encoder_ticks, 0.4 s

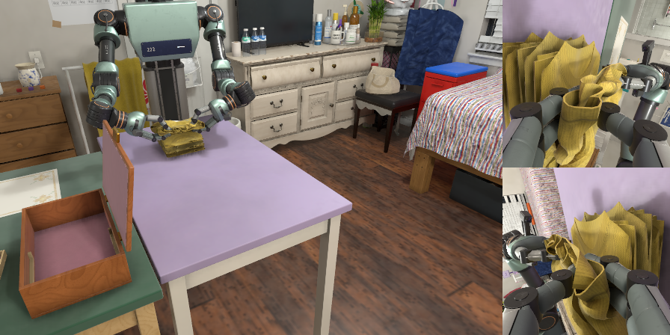R joints 45 9 47 70 -100 93, 615 -112 89, -7 90 -44, -7 -44 -89, 0, tips 0 -10 146, 12 4 147, -12 5 146. L joints 32 -4 68 62 -88 110, 600 -6 89, 7 -91 -41, 18 -39 90, 0, tips 0 8 145, 12 -8 148, -12 -8 148. Torso joints 649. Base. Camera 1868 -244 563, -83 30 -46, 36 93 -3
2556,2146,2581,2843,910,3105,0,0,-10,146,12,4,147,-12,5,146,2410,2006,2820,2756,1042,3297,0,0,8,145,12,-8,148,-12,-8,148,649,0,0,2048

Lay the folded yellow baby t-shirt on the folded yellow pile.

2549,2149,2572,2856,912,3042,0,0,15,132,12,-15,136,-12,-13,137,2400,2006,2820,2758,1045,3242,0,0,-15,132,12,13,137,-12,13,137,649,0,0,2048
